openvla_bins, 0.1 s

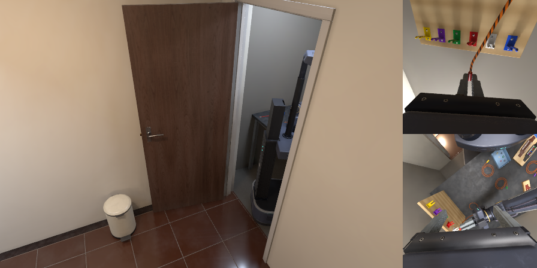R 1168 -140 1831, -1 83 56, 10 -55 83, 110. L 1318 19 1859, 21 41 -89, 98 -11 17, 8. Base. Camera 2210, 1 -83 -56

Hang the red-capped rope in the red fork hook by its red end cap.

128 128 128 128 128 128 255 127 136 128 129 128 128 0 128 128 128
